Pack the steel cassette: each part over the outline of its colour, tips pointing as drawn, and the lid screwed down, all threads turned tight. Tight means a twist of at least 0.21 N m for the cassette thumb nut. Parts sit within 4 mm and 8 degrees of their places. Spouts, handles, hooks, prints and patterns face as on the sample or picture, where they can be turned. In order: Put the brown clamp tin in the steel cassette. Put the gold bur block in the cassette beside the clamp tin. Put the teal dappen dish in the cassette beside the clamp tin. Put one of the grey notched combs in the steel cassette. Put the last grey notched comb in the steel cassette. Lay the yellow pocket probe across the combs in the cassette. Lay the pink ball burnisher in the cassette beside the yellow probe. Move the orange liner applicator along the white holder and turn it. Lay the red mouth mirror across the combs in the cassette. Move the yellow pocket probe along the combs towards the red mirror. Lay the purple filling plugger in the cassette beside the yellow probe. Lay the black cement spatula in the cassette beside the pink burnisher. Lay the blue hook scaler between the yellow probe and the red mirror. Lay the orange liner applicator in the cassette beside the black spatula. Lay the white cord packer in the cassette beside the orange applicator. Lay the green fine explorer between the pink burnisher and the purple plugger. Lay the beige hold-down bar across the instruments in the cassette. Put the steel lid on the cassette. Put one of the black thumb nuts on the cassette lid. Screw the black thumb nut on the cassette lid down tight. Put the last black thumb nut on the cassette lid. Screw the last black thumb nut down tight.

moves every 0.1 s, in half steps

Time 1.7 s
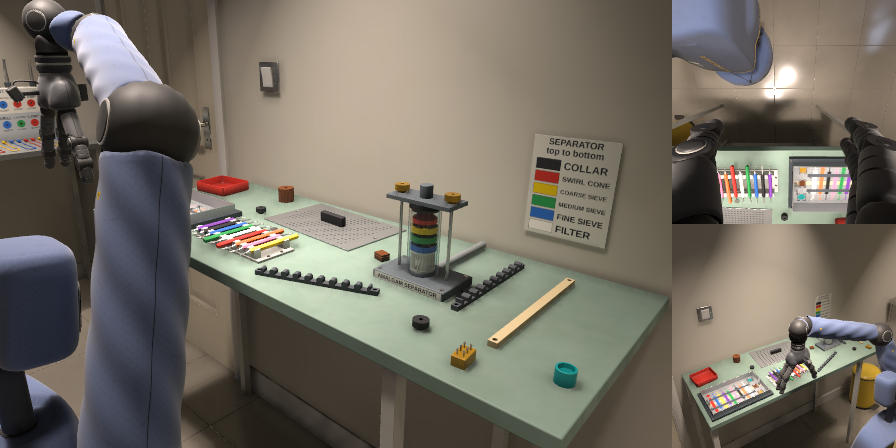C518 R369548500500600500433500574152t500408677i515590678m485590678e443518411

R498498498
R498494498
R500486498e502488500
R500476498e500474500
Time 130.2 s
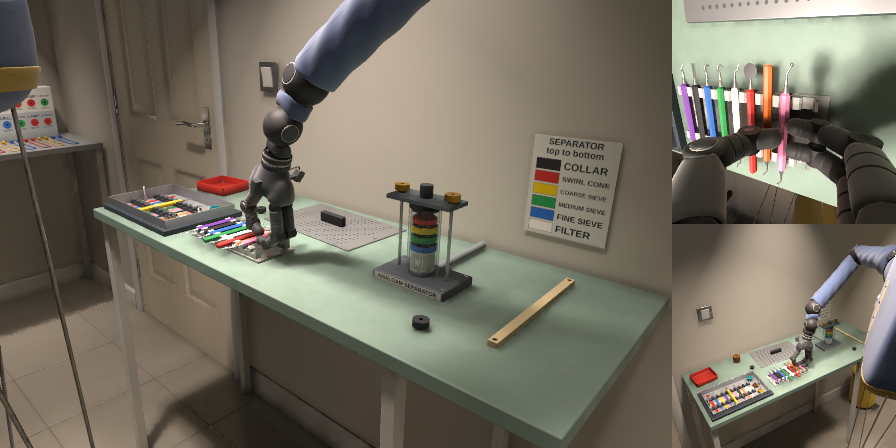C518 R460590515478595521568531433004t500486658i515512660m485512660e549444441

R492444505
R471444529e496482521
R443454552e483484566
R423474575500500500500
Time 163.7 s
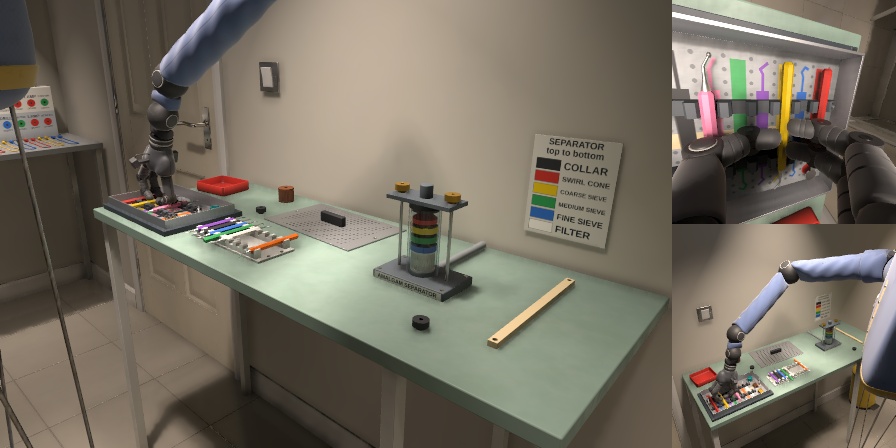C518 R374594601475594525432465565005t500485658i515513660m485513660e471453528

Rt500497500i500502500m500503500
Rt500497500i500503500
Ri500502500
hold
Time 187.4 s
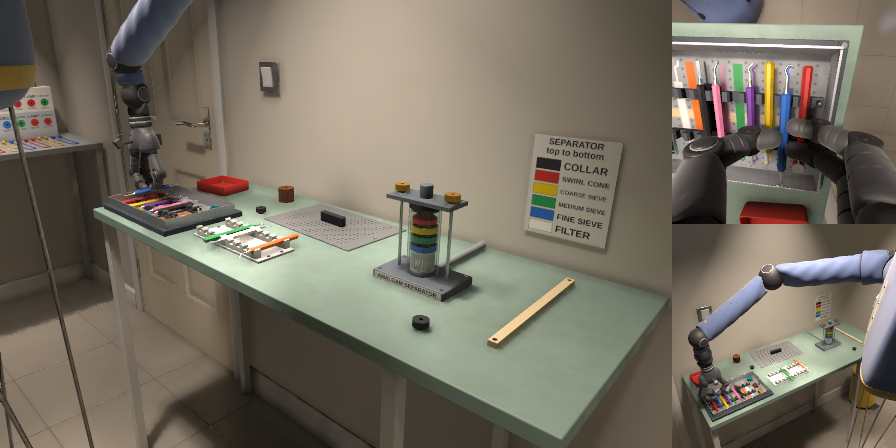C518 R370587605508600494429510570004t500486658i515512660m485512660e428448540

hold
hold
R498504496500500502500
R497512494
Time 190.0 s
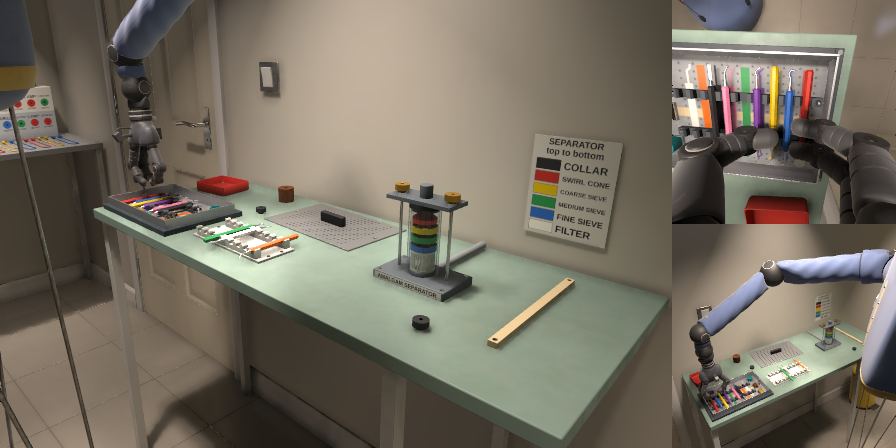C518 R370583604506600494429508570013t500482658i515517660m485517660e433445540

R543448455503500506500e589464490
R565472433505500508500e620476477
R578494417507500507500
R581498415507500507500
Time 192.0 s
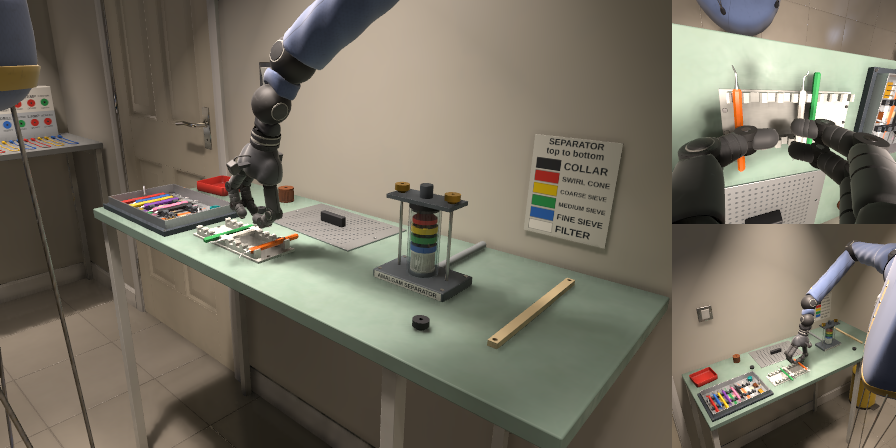C518 R456582518477595523433468567012t500482658i515517660m485516660e547439447

R554526442507500505500
R536518460504500504500
R520508478e513510448
R507502491
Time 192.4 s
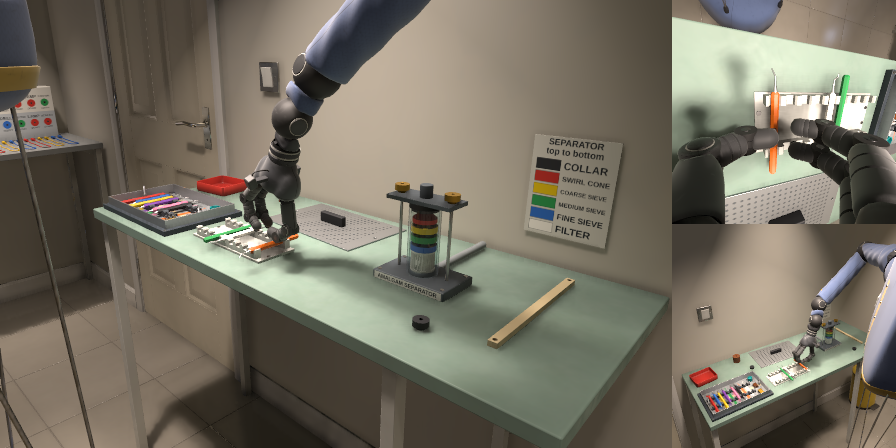C518 R464586511475593525434464566012t500482658i515517660m485516660e552441430

R502498496500500500500
hold
R498498498
R498504498
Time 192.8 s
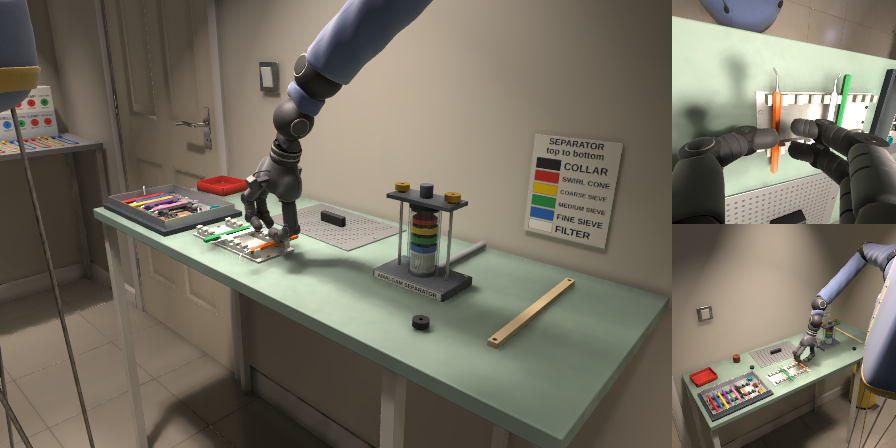C518 R464586511475593525434464566012t500482658i515517660m485516660e552441429

R498516500
R498524500500498500500
R498522500
R500518498500500500500
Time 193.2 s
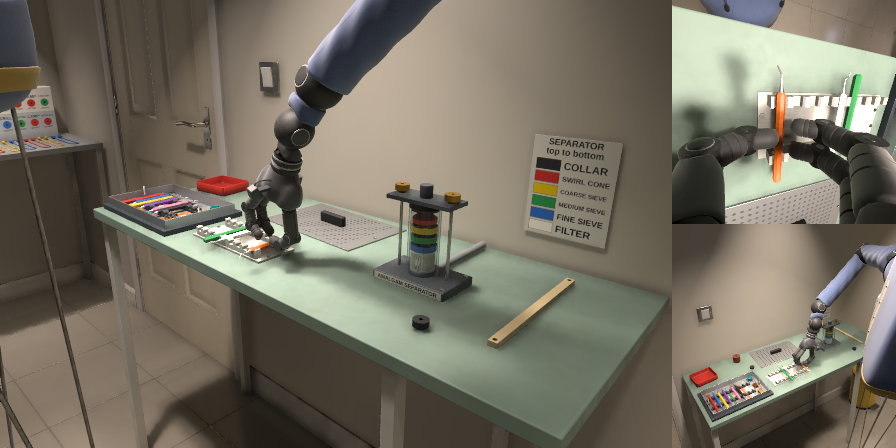C518 R464591511474593525433464565012t500482658i515517660m485516660e551443431

R500516498
R498512498
hold
hold
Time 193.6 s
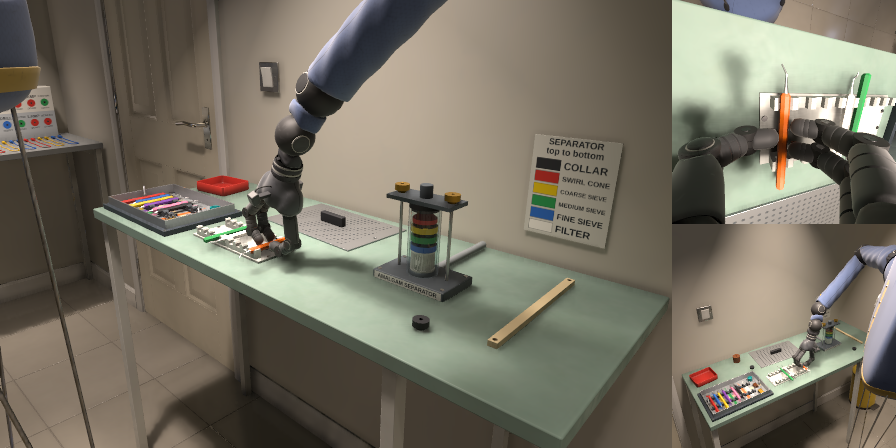C518 R464593511474593525433464565012t500482658i515517660m485516660e551445432

Rt500503500i500497500m500497500
Rt500505500i500495500m500495500
Ri500495500
Rt500499500i500495500m500495500
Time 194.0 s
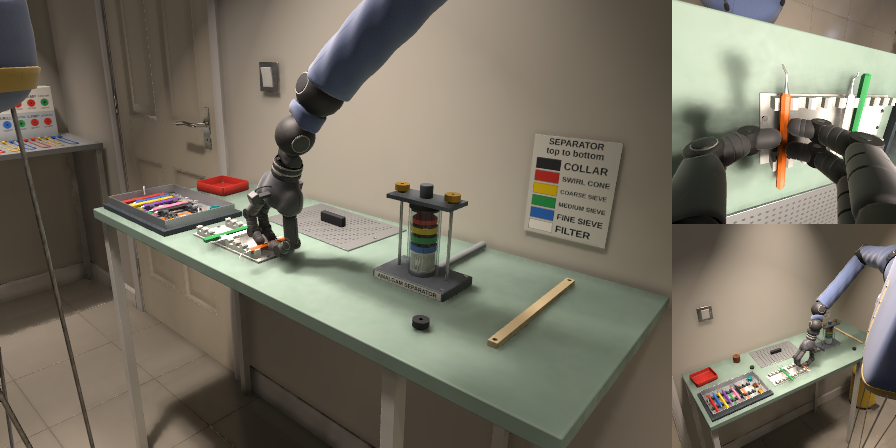C518 R464593511474593525433464565005t500485659i515513660m485513660e551445432

Rt500500499i500499500m500499500
Rt500502499i500499499m500499499
Rt500505497i500498498m500498498
Rt500505497i500497498m500497498
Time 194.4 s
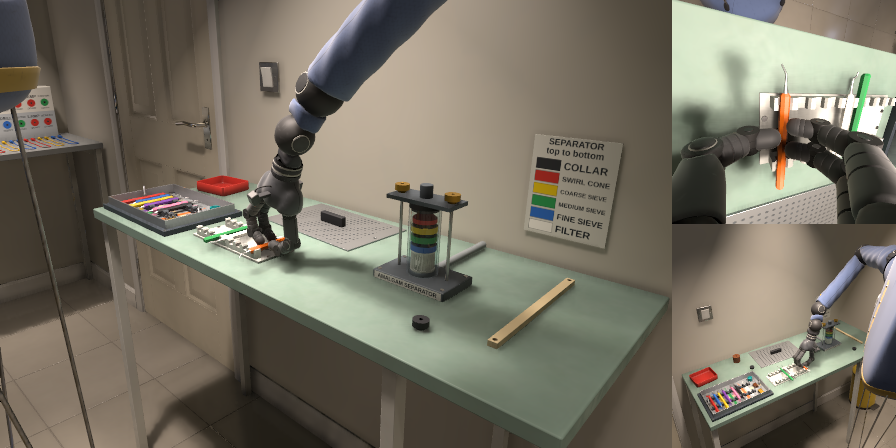C518 R464593511474593525433464565005t500485658i515512660m485512660e551445432

hold
Rt500505498m500496498
hold
hold
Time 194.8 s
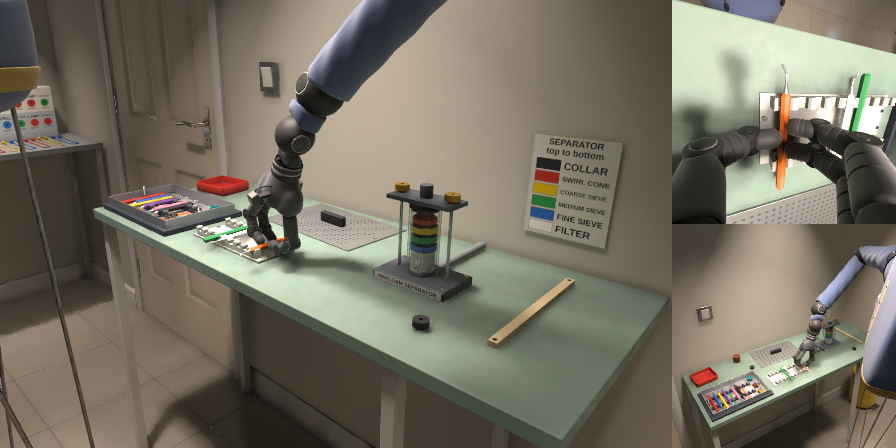C518 R464593511474593525433464565004t500485658i515512660m485512660e551445432

R498486498i500497498
R498472498
R498454500
R496440502500498500500e508472479
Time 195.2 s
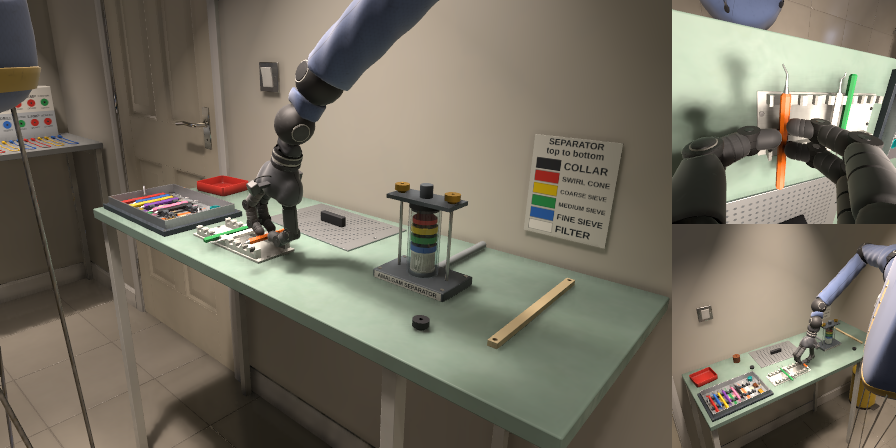C518 R464587511474593525433464565004t500486658i515512660m485512660e552443430

R487422509498486498500
R476414523495470494500
R457440545493444491500e482502574
R439476565493420487500e463538623
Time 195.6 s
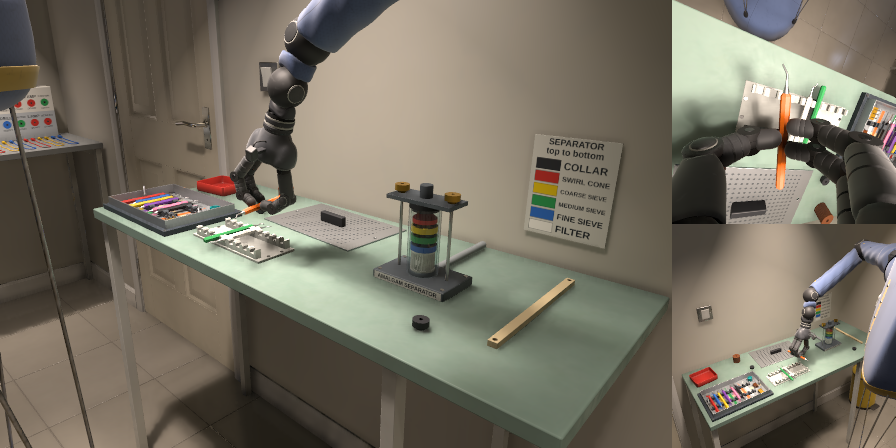C518 R458573518473595514415469543004t500486658i515512660m485512660e551438435

R431496568492414485500e450560636
R433498566496416482500e442560633
R430498560498416482500
R428498560502414484500
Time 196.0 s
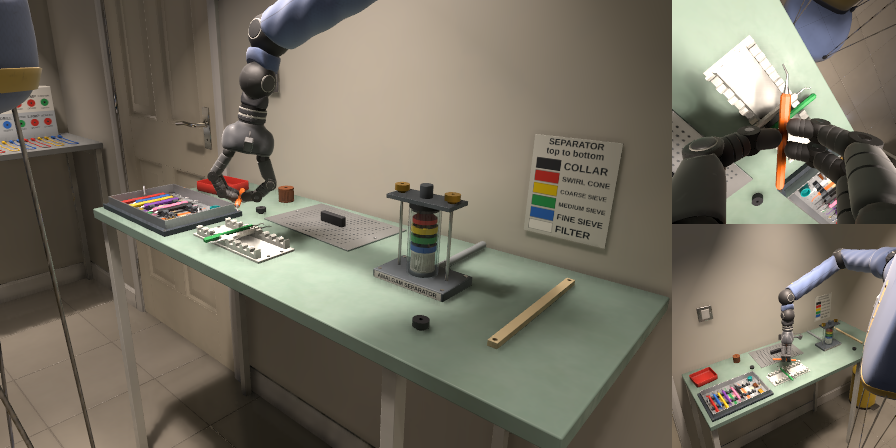C518 R444573531481598497403481484004t500486658i515512660m485512660e539449465

R426496564504412483500
R427496566508410483500e406490637
R425498566512408483500e406486623
R427498566514408484500e413484604
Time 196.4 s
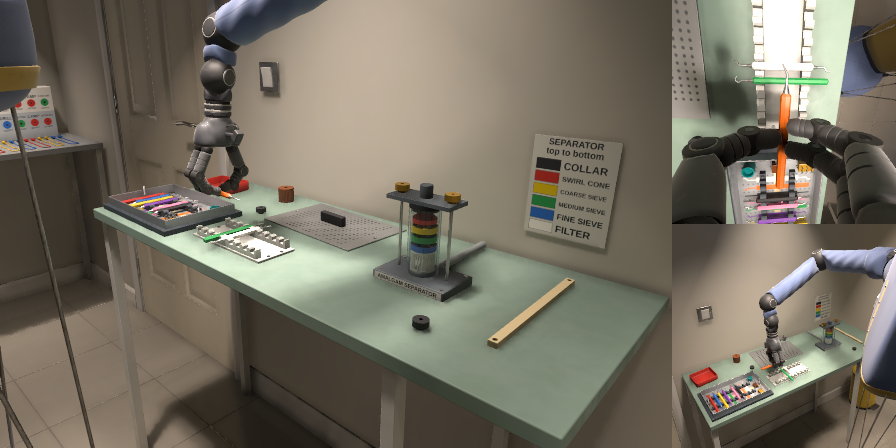C518 R429573546496600496434494425004t500486658i515512660m485512660e520447493

R428498564515410488500e421488585
R428496564517410492500e431486568
R430502562520408496500e441490553
R430508562520408498500
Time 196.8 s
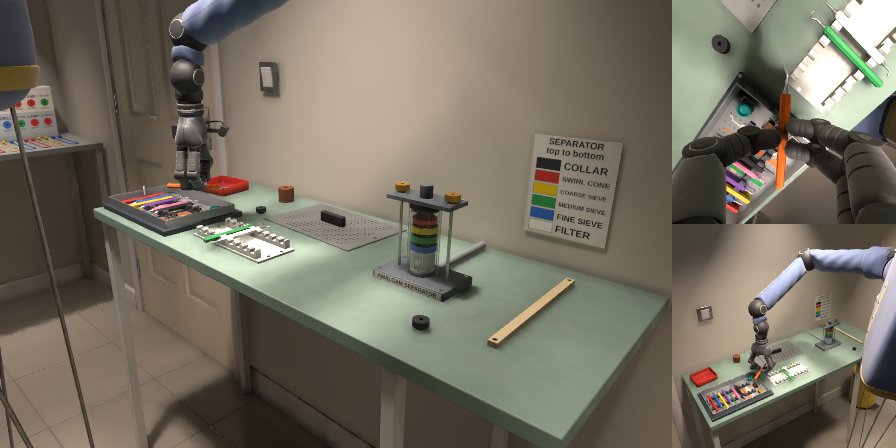C518 R414574560501600507496507400004t500486658i515512660m485512660e504444509

R432522560520412502500
R436534561519414506500
R443544554517422506500
R451544545515434508500e488538501
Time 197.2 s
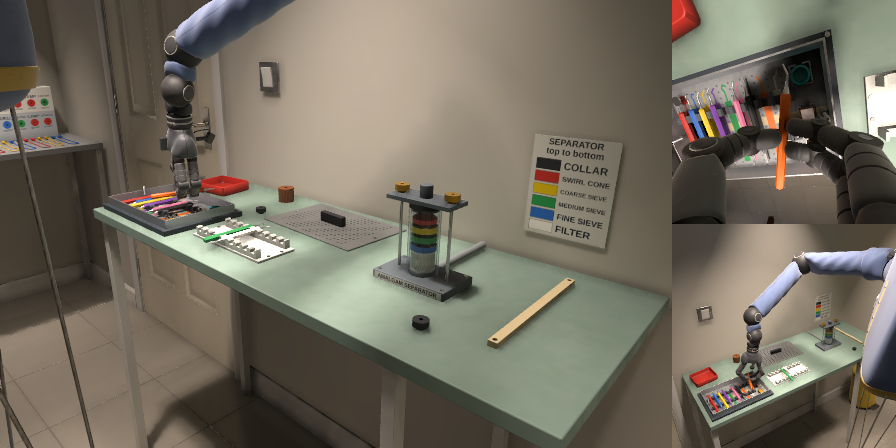C518 R401582573491598516553518417004t500486658i515512660m485512660e496447515

R461536534511450509500e492534499
R474524523507466507500e496522498
R485512512505480506500
hold
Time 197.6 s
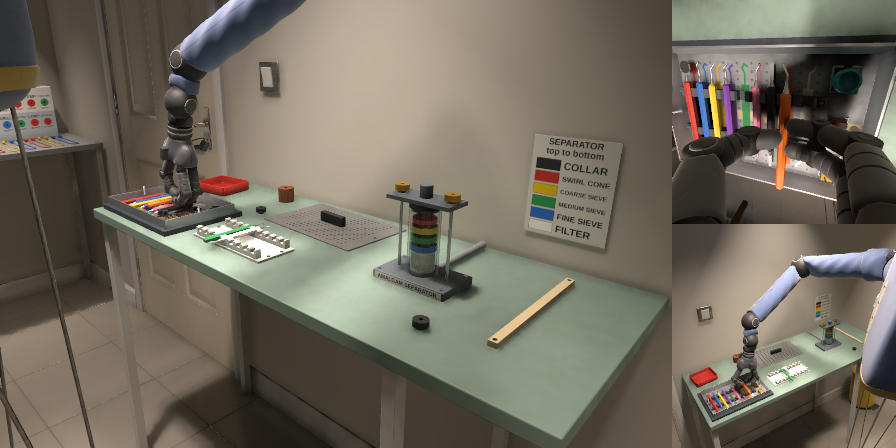C518 R396587578483597517569524432004t500486658i515512660m485512660e494451516

hold
hold
hold
R498512502502502500500
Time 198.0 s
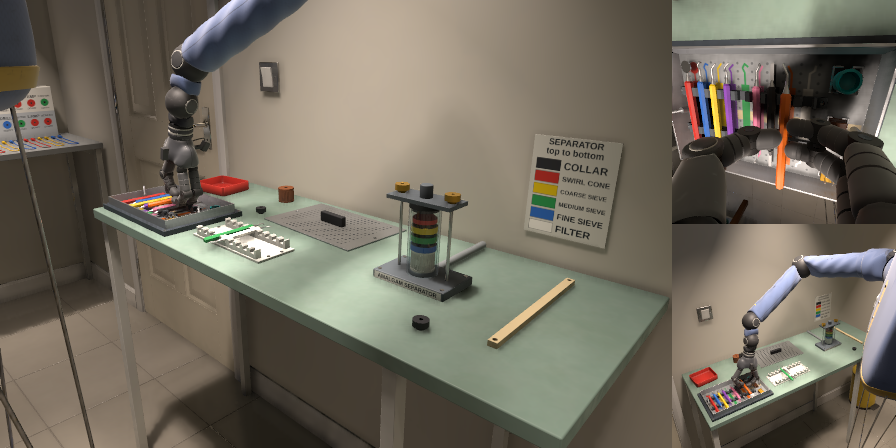C518 R396587578483597517569524432004t500486658i515512660m485512660e494451515

R500524504
R500526502
R498520500
R498518498
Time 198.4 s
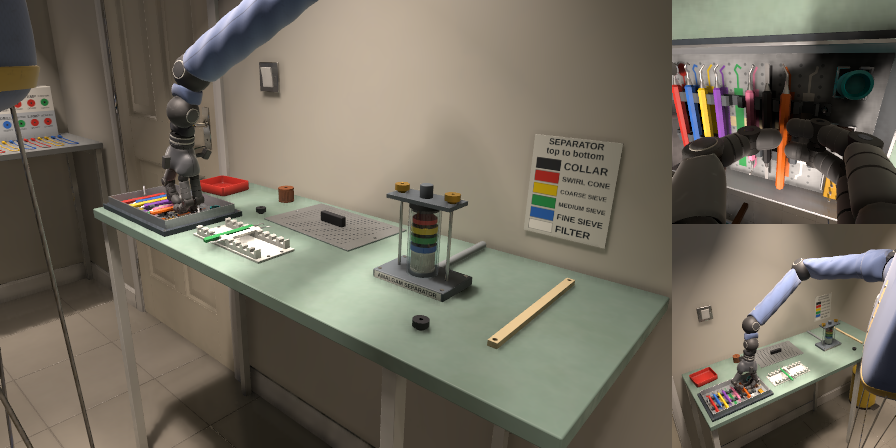C518 R397593579483597518569525432004t500486658i515512660m485512660e493455515

R498514498
R500506498
hold
R498500498
